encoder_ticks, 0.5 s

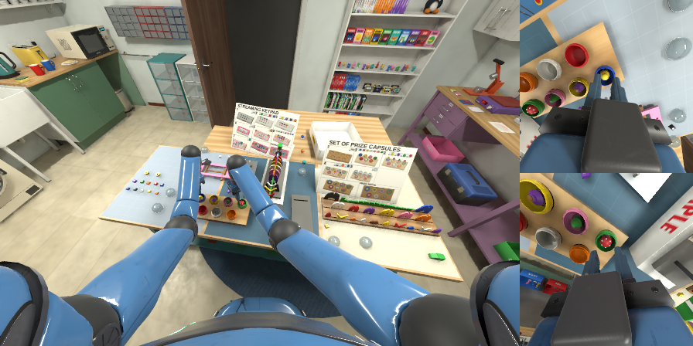R joints -32 41 60 0 -101 -4, 579 90 924, 0 0 -100, 58 -82 0, 30. L joints 7 37 66 -10 -110 126, 612 315 924, -14 14 -98, 70 71 0, 21. Torso joints 706. Base. Head 0 49. Camera 109 0 1630, 66 0 -75, 0 -100 0
1689,2515,2736,2048,895,2006,30,2126,2474,2799,1936,793,3480,21,706,0,0,2048,2047,2602

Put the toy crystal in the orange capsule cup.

1700,2422,3056,2050,780,2007,30,2127,2375,3046,1949,780,3255,21,706,0,0,2048,2045,2602
